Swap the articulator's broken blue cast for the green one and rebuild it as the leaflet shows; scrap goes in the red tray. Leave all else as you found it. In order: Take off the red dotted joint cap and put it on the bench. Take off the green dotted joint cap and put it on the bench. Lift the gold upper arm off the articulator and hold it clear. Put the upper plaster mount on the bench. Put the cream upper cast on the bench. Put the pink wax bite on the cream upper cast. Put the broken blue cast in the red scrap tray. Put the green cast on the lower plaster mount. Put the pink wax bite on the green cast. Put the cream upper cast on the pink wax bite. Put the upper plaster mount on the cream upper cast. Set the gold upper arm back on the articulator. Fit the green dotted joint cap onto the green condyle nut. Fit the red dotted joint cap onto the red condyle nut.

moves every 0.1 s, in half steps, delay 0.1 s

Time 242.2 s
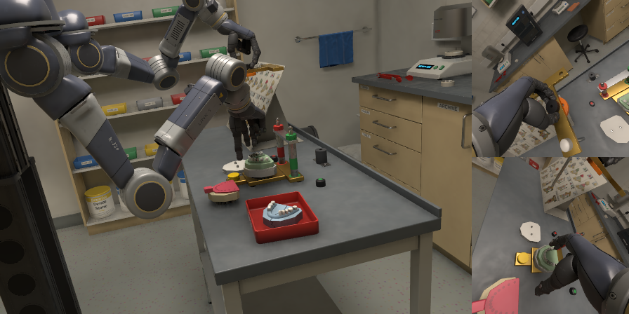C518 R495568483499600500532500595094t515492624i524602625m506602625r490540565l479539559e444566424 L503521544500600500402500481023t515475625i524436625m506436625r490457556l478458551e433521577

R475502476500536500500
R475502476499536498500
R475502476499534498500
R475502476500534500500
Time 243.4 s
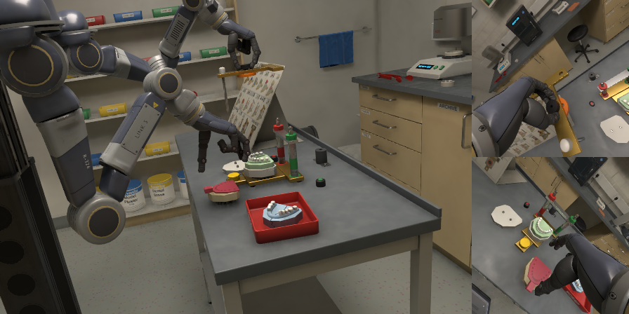C518 R481570468500600500592500539094t515492624i524602625m506602625r490540566l479540559e420573419 L503521544500600500402500481023t515475625i524436625m506436625r490457556l478458551e433521577

R484508482500526500500
R486512485499514498500
R488516489
R493512493
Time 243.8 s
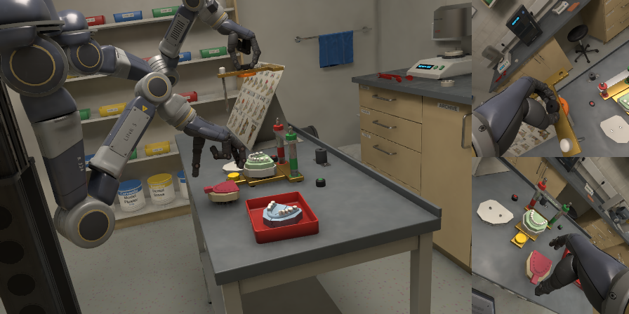C518 R478573465500600500597500524094t515492624i524602625m506602625r490540566l479540559e414574416 L503521544500600500402500481023t515475625i524436625m506436625r490457556l478458551e433521577

R497504495500500500500
hold
hold
hold
R499510498
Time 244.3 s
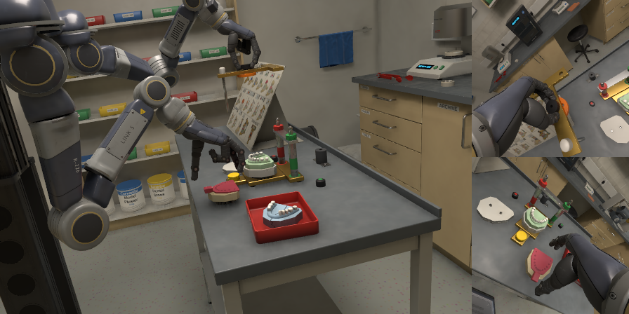C518 R478574465500600500597500524094t515492624i524602625m506602625r490540566l479540559e412574415 L503521544500600500402500481023t515475625i524436625m506436625r490457556l478458551e433521577

R499522498501500502500
R499534498
R499542498
R499536498
